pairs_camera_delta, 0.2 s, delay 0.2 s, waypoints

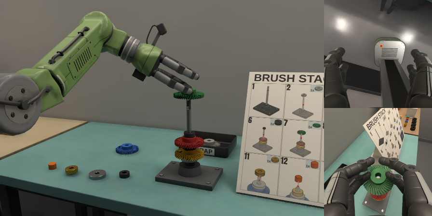R 70 -62 741, 88 46 8, -3 23 -97, 7, tips 18 -14 144, 18 9 143, -18 22 146, -18 -22 146. L -656 64 684, 4 97 23, 99 -1 -11, 126, tips 18 74 147, 18 -74 147, -18 -74 147, -18 74 147. Base. Camera 360, -4 -97 -23

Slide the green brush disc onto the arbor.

R: position x=+1 y=+29 z=+7 grip=-1 thumb thumb_x=+0 thumb_y=+0 thumb_z=+0 index index_x=+0 index_y=+0 index_z=+0 middle middle_x=+0 middle_y=-13 middle_z=-4 ring ring_x=+0 ring_y=+11 ring_z=-3 | L: position x=-1 y=+0 z=+0 | base forward=+0 left=+0 turn_left=+0.0
